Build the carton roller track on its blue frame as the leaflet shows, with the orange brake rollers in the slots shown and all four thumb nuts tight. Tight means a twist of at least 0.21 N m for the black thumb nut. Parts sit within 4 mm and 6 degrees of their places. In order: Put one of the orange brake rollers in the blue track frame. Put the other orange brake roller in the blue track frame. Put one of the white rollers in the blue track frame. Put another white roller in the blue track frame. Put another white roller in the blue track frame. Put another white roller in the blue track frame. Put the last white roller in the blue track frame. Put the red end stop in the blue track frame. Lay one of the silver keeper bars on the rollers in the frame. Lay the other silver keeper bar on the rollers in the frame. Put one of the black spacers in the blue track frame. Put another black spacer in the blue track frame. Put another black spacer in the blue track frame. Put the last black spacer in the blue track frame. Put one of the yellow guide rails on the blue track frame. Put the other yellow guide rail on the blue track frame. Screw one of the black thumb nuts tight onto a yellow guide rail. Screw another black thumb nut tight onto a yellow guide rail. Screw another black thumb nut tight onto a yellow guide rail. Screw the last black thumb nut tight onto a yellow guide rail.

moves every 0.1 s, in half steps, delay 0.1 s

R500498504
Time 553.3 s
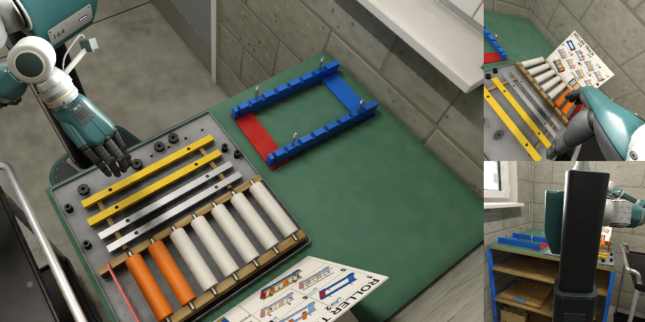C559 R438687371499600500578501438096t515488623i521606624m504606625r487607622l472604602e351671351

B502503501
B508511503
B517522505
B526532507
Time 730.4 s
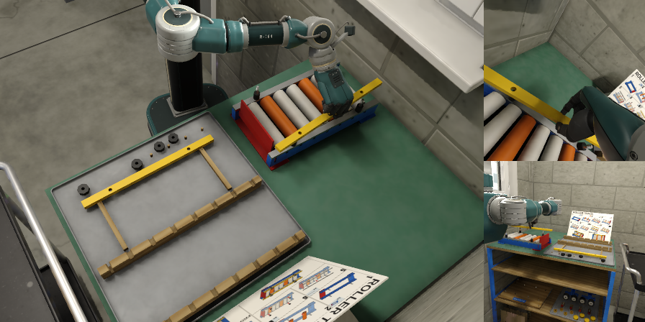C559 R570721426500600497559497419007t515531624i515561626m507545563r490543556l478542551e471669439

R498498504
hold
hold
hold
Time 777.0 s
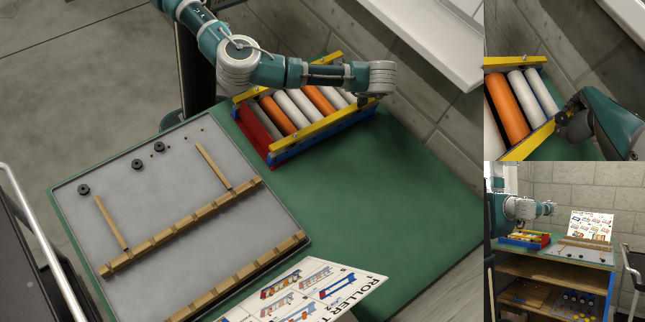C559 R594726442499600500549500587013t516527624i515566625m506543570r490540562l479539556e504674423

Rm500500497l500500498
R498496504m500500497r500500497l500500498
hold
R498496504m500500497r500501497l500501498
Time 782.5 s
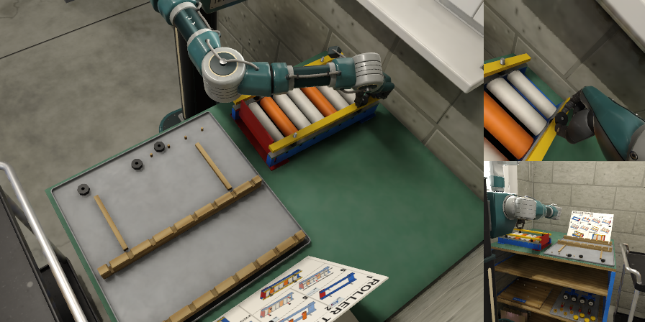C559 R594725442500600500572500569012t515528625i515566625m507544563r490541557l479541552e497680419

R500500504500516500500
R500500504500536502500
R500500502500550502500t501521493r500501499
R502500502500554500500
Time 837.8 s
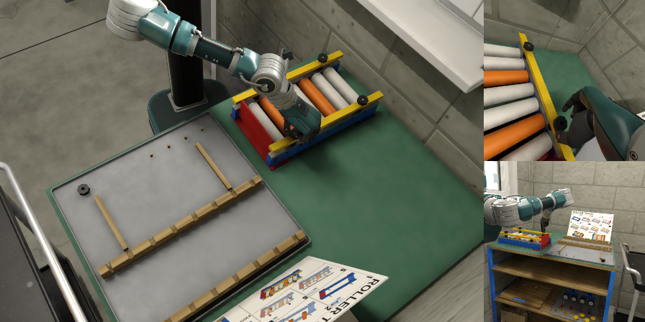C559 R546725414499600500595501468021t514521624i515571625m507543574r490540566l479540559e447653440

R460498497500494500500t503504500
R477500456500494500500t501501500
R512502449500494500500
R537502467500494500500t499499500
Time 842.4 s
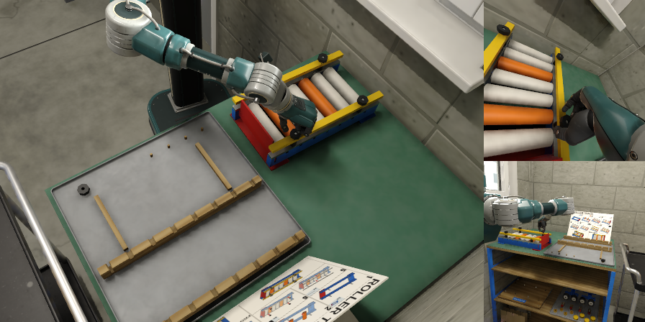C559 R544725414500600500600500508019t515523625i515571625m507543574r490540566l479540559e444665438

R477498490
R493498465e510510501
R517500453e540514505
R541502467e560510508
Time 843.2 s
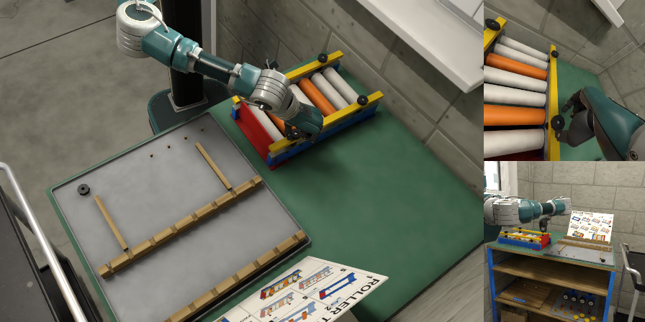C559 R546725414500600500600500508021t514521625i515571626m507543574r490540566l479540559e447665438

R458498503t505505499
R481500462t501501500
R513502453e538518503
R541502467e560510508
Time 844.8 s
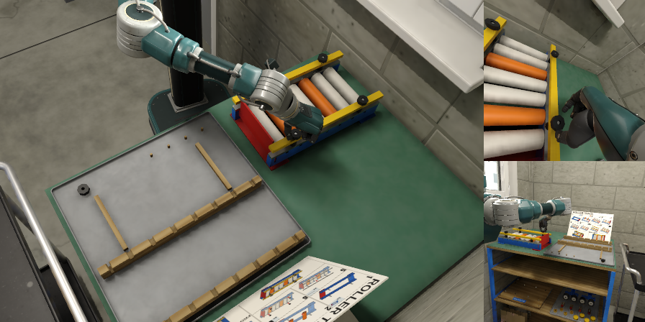C559 R547725413499600500600501508023t512518624i515570625m507543574r490540566l479540559e447665438

R458498503t505506500
R481500464t501502500
R513500453
R541502465t499499500i499495499
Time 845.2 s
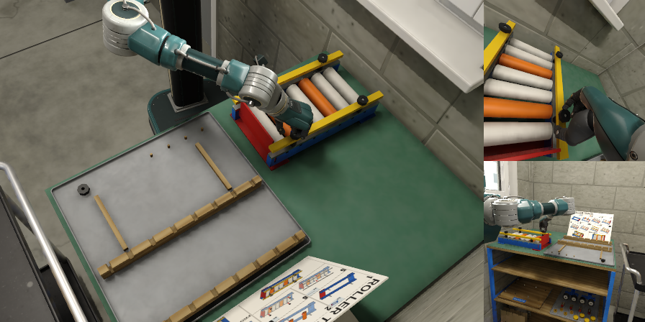C559 R543725409500600500600500509020t516523624i515575626m507543574r490540566l479540559e445667438

R544502503i500495499
R521498544i500498500e506488502
R486496555i500499500e466480496
R459498539t506505500e452486493
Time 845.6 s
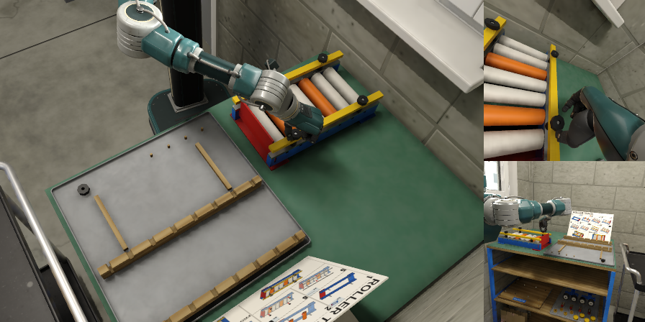C559 R546725414500600500600500508022t513520624i515570625m507543574r490540566l479540559e447665438

R458498503t505506500
R481500462t501502500
R514500451i500499500
R541502465t499499500
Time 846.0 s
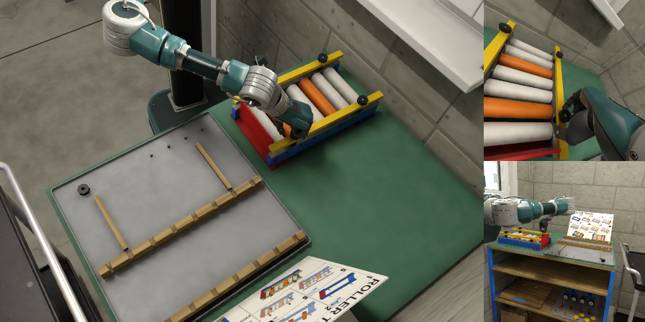C559 R544725408500600500600500508019t515524624i515572625m507543574r490540566l479540559e445667438

R544502505i500495500
R521498544i500499500e506488502
R486496553e468480496
R459498537t506504500e452488493
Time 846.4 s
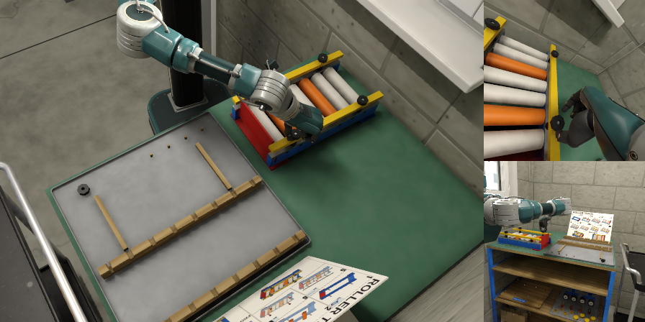C559 R546725414500600500600500508021t513521624i515571625m507543574r490540566l479540559e447665438

R458498505t506505500e458498495
R481500464t502502500
R513502453t500501500
R541502465t499500500i499495499
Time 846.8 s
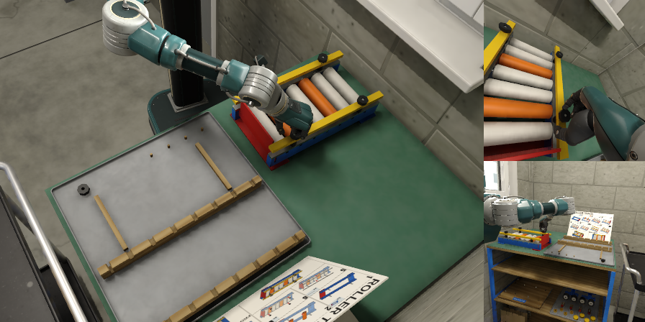C559 R544725408500600500600500508020t516523624i515572626m507543574r490540566l479540559e445666438

R544500503i499495499
R521498544i500499500
R494496556e476482496
R481498539e472488496
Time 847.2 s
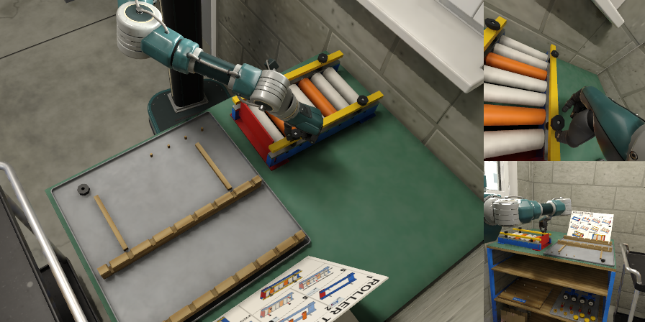C559 R546725414500600500600500508022t513520625i515571625m507543574r490540566l479540559e447665438

R483498511t505506499e480496499
R489502483t502502500
R500498476t501505500i500496500
Rt500504500i500495500
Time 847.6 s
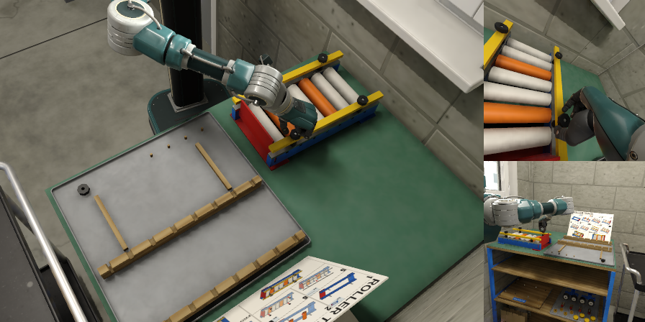C559 R545725411500600500600500508018t516524624i515570625m507543574r490540566l479540559e446665438

R502500500500502500500t499504500i500495500
R500500504500504500500t499499500i500495500
Rt500507498i501494498
Rt501514496i502486496m500500497r500500497l500500498
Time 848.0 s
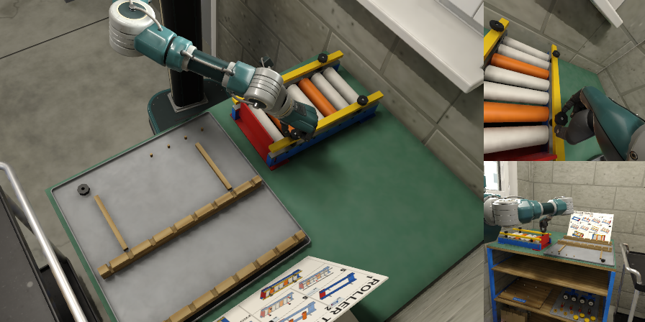C559 R545725411500600500600500506014t515526624i515567625m507543574r490540566l479540559e446665438

Rt502519495i503483495
Rt501512497i501489497m500500497l500500497
Rt501508498i500492498m500500497r500500497
R502498502500508500500m500500497l501501498
R502498502500530500500m500500497r500500497l501501498
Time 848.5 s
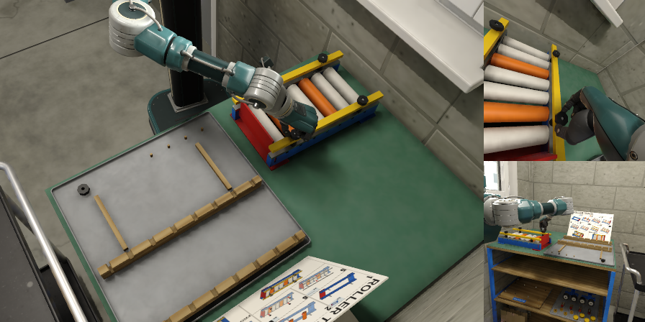C559 R545725411500600500600500506014t515526624i515567625m507543570r490540562l479540556e446665438

R500498504500550500500i501492498m500500497r500500497l500501498
R500498504500556500500e501434510
R502500504500556500500m500500497r500501497l500500498
R502500504500558502500t503509499i501491498m500500497
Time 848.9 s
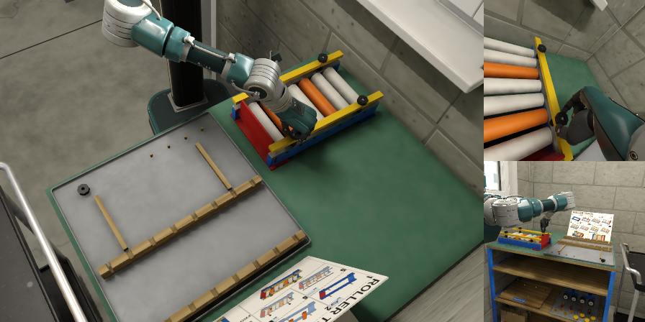C559 R545725411500600500596500472013t514527624i515566625m507543566r491540559l479541554e446652440

R500500504500558502500l500501498e529452518
R500500504500558502500t504511498i501490497m500501498r499501499e527472514
R500500502500558500500t505513497i502487497r499501499e525492508
R500500502500558500500t505514496i502485496m500502499r499501499l500500499
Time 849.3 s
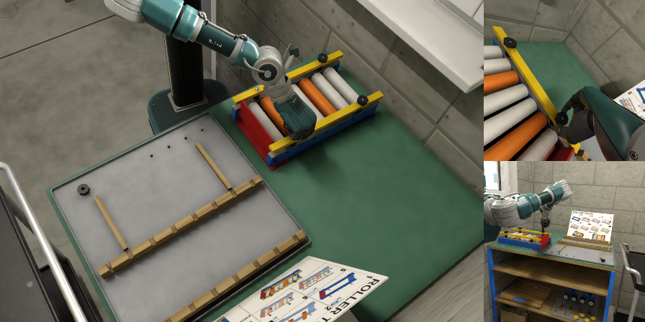C559 R545725411499600500577501436012t513528624i515566625m507544563r490542557l478542552e451645443

R500500502500558500500t505516495i502483495r500501499e528508504
R502500504500558502500t506518495i502482494e528526498
R500500502500558502500e528536496
R500500502500558500500t508518495r500501500e532538498
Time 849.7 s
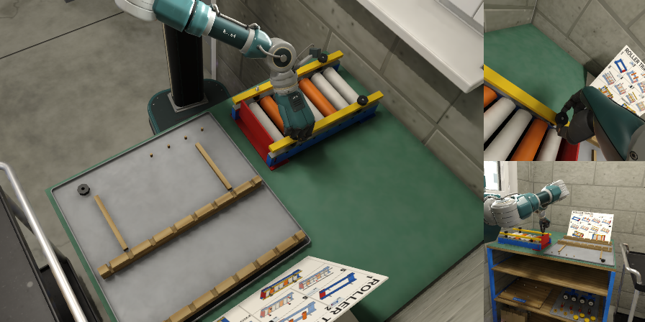C559 R545725411500600500544500410012t512529624i516565625m507545563r490542556l478542551e456648443

R500500504500552500500
R500500504500538502500
R498500504500526502500t511518494
R498500504500520502500
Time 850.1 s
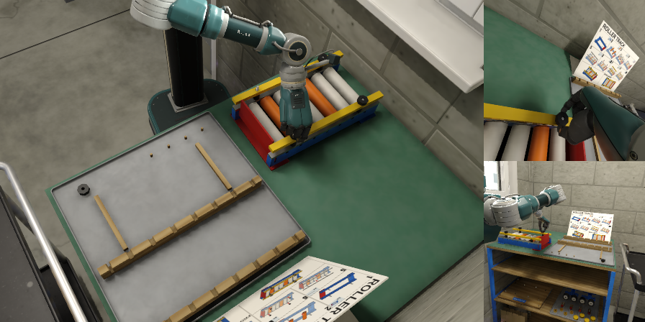C559 R545725411500600500514500401012t510529624i517565625m507545563r490543556l478542551e462651444

R498500504500520500500t514519494
R498500504500520500500
R500500504500520500500
R500500504500520502500
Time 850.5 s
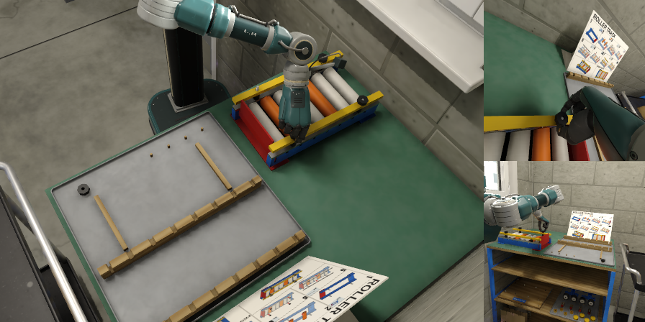C559 R545725411500600500498500400012t512528624i517565625m507545563r490543556l478542551e465652445

R500498502500498500500
hold
Rt513519494
hold
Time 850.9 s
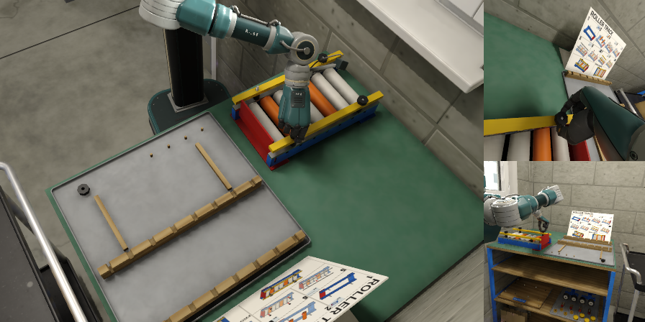C559 R545725411500600500500500400012t513528624i517565625m507545563r490543556l478542551e464652445

hold
Rt510515496i500486496
R502498504500504500500t504506499i500495499
R502498504500502500500t500499500i500501500
hold
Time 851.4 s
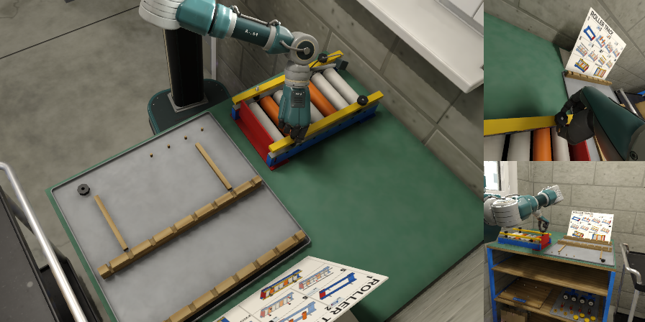C559 R545725411500600500499500400014t512527624i517567625m507545563r490543556l478542551e465652445

Rt501498500i500501500
Rt501498500i500502500
Rt501494500i500505500m500500501r500499501l500500501
Rt501494500i499506500m500499505r500498503l500499504
Rt502496500i499504500m500498507r500499503l500499503
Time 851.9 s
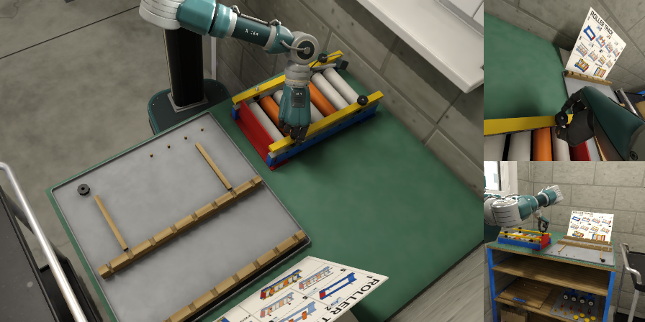C559 R545725411500600500499500400023t513521624i516573626m507545566r490542558l478541553e465652445

R498496502i499501500m500498507r500498506l501498505
R486478499i499500500m499500506r500500504l500500503
R472462496500498500500t500501501m499500505r500499506l501499505
R459464491500488500500t500500501i499499500r500500502l500500502
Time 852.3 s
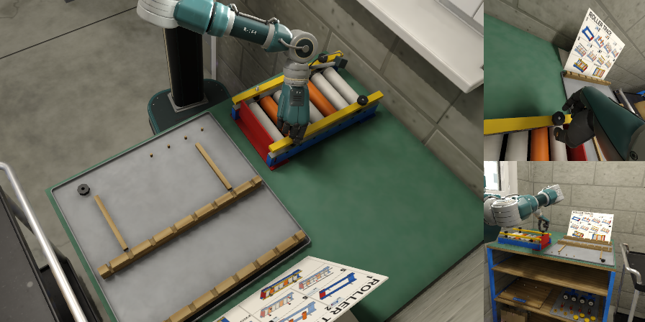C559 R541720410500600500500500400023t515521624i515574626m506544573r490541564l478540558e461649444

R445480488500478500500m500500502r500500502e429480485
R423492482500470500500i500499500r500500502l500500501e403484483
R403498479500466500500e379494483
R391498476500464500500e368504488
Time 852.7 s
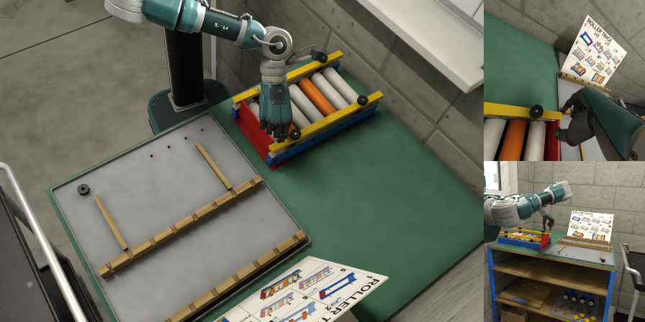C559 R527719406500600500519500402023t515521625i515573626m506543574r490540566l478539559e441646441

R390498474500464500500e370508498
R392498474500464500500e371512509
R393500476500466500500e372516519
R391498476500466500500e378522527
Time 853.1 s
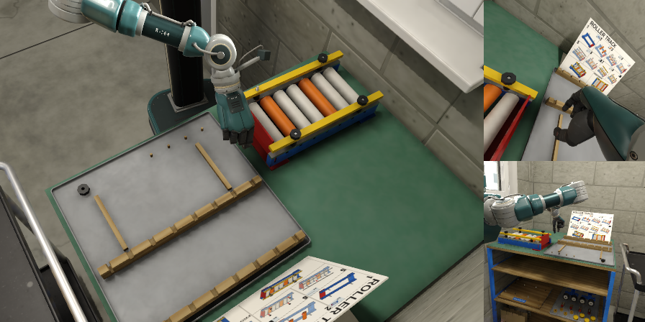C559 R500718400500600500547500412023t515521625i515573626m506544574r490540566l478539560e413648443

R392498474500464500500e385526534
R392500474500464500500e399528537
R392500474500464500500e407530541
R392498474500464500500
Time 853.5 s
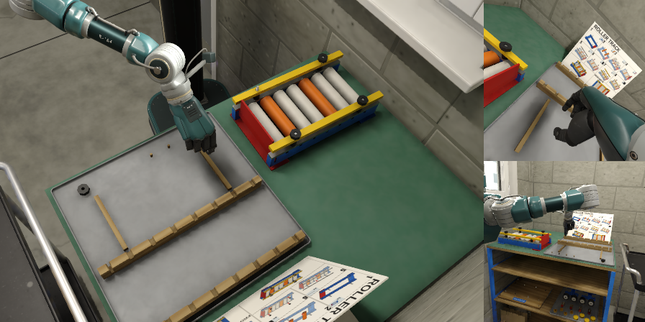C559 R479719395500600501566500425023t515521625i515573626m506544574r490540566l478539560e391653452

R392498474500464500500
R391500476500464500500
R389500476500464502500
R389498476500464502500
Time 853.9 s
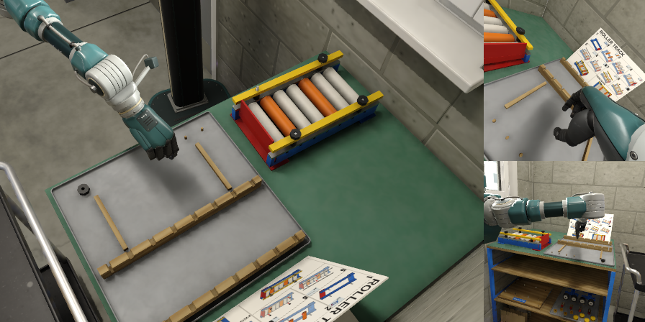C559 R453719389500600501584501446023t515521625i515573626m506544574r490540566l478539560e377662460

R392498474498464500500e477520518
R394498474498464500500e489512507
R392498474500464500500e500510498
R393500476500462502500e511506489
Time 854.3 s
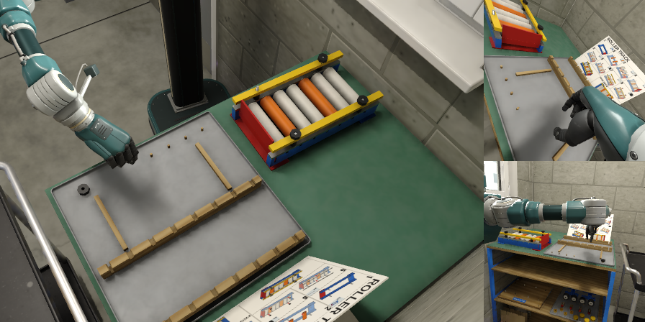C559 R432718384500600501594500467023t515521625i515573626m506544574r490540566l478539560e374665463

R397502476498464502500
R415510480498468502500
R435526485500472500500
R457558491
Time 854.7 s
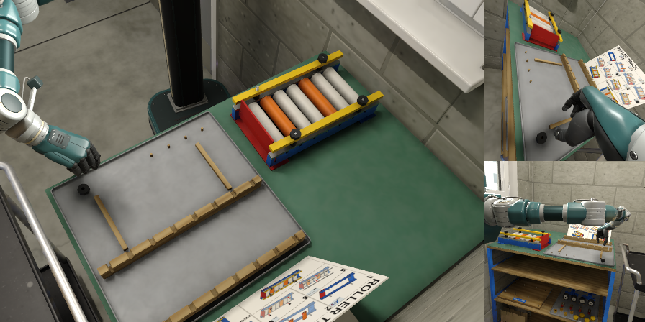C559 R412723379501600501600499491023t515521625i515573626m506544574r490540566l478539560e378667459

R470584496500494502500
R484582501
R496560502
R502532502
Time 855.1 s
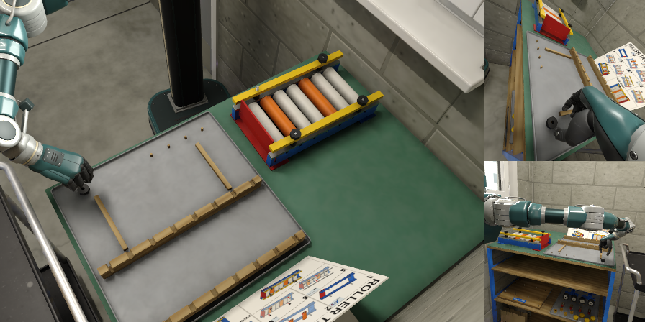C559 R409737378500600502600500493023t515521625i515573626m506544574r490540566l478539560e381673456

hold
hold
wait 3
R502496504
hold
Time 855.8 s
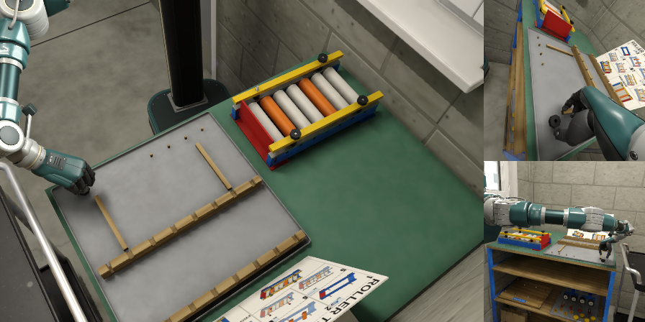C559 R409739378500600501600500493023t515521625i515573626m506544574r490540566l478539560e381673456

hold
hold
R504516504e509502493
R506534502500502502500
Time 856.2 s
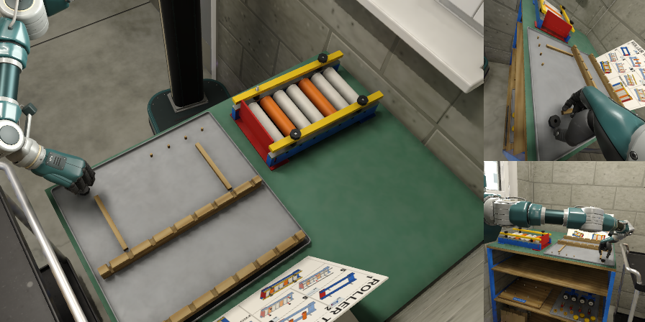C559 R409741379499600501600501493023t515521625i515573626m506544574r490540566l478539560e381673456

R504538502
R502534502t500504500i499497500
R500520504t500507500i499494500
R502508504i500494500
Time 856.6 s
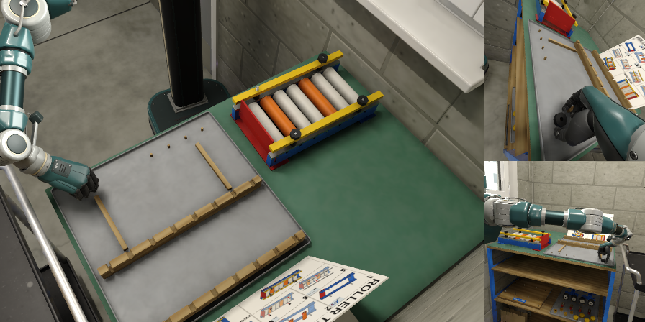C559 R409747378499600501600501492019t515524625i515571626m506543574r490540566l478539560e383676455

Rt500506500i500493500
R502498504498502500500t500503499i500496499
Rt501508498i501492498m500500498r500500498l501500499
Rt501513496i502487496m500500497r500500497l501500497
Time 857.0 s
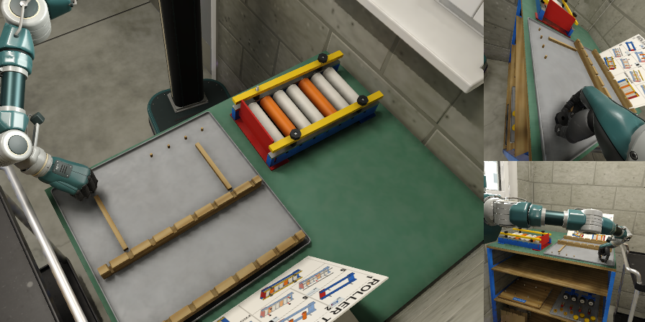C559 R410747378499600501600501491013t515527625i515567625m506544574r490541566l478539559e382676455

Rt501515496i502486496m500500497
Rt501515496i502486496m500500497r500500497
R502494504m500500497r500500497l500500498
R502470504m500500497l501500498
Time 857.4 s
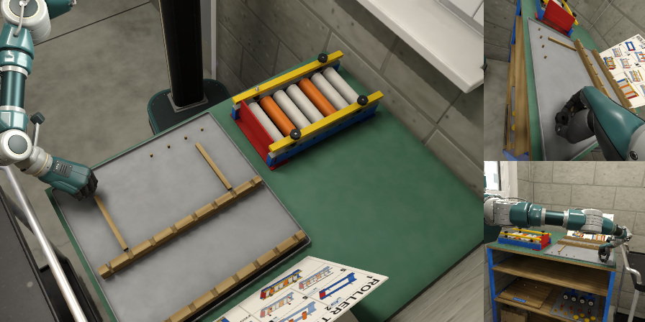C559 R410747378499600501600501491011t515529624i515566625m506544569r490540562l479540556e382676455

R500442504m500500497r500500497l501501498
R500412504m500500497r500500497l500501498
R506396506e494462506
R521394518500498500500m500500497r500501497l500500498
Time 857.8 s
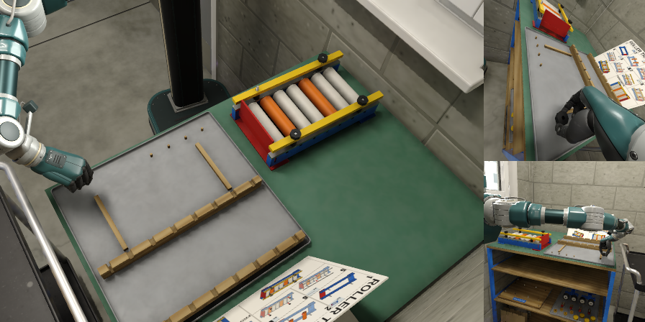C559 R410731378499600500600501491011t515529624i515566625m506544566r490540559l479541554e379670457

R540406531
R565440547502494500500m500501497l500501498
R586474558502490500500
R596494565500490500500r499501499e487496511
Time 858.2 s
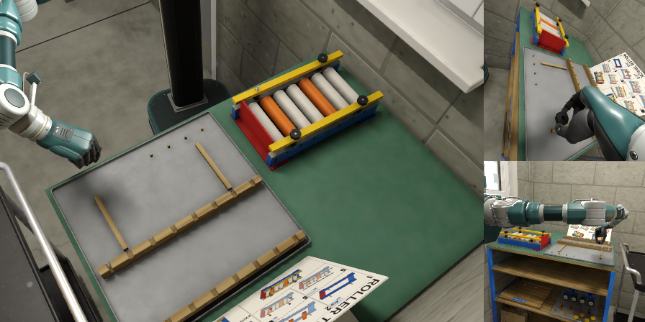C559 R422718387499600501600501495012t515529624i515566625m506545563r491541557l478541552e375666462

R597498567500490500500e491494509
R595498567500490498500e498496502
R595500567500490498500
R596498565500490498500
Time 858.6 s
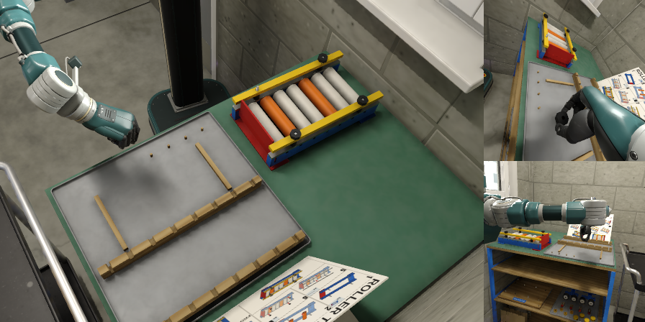C559 R443718400499600500600501502012t515529624i515566625m506545563r490542556l478542551e373665463

R595498567500492500500
R596498565500492500500e519488483
R597498565500490498500e526488478
R596498565500490498500e532486474
